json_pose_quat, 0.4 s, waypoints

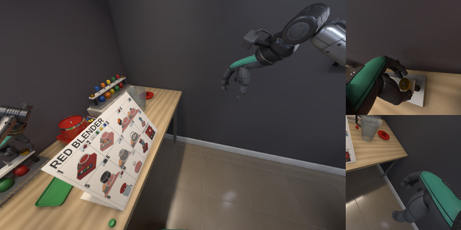R 497 -218 367, -1 1 -100, 97 26 -1, 63, tips 15 7 125, 24 85 125, 6 85 125, -10 40 66, -22 39 59. L 416 681 109, 1 0 -100, 39 -92 1, 37, tips 15 -21 125, 24 -73 125, 6 -73 126, -10 -40 66, -21 -39 60. Base. Head 0 36. Camera 111 0 567, 78 0 -63, 0 -100 0
{"right": {"position": [0.497, -0.218, 0.367], "rotation": [0.007, -0.610, -0.792, -0.001], "gripper": 0.063, "thumb": [0.015, 0.007, 0.125], "index": [0.024, 0.085, 0.125], "middle": [0.006, 0.085, 0.125], "ring": [-0.010, 0.040, 0.066], "little": [-0.022, 0.039, 0.059]}, "left": {"position": [0.416, 0.681, 0.109], "rotation": [0.002, 0.980, 0.201, 0.005], "gripper": 0.037, "thumb": [0.015, -0.021, 0.125], "index": [0.024, -0.073, 0.125], "middle": [0.006, -0.073, 0.126], "ring": [-0.010, -0.040, 0.066], "little": [-0.021, -0.039, 0.060]}, "base": [0.000, 0.000, 0.000], "head": [0.000, 0.629]}

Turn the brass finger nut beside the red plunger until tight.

{"right": {"rotation": [0.007, -0.616, -0.787, -0.001], "little": [-0.021, 0.039, 0.059]}, "left": {"position": [0.416, 0.679, 0.107], "rotation": [0.002, 0.936, 0.351, 0.004], "thumb": [0.016, -0.020, 0.125], "index": [0.024, -0.074, 0.125], "little": [-0.021, -0.039, 0.059]}, "base": [0.001, 0.000, 0.000], "head": [-0.003, 0.626]}
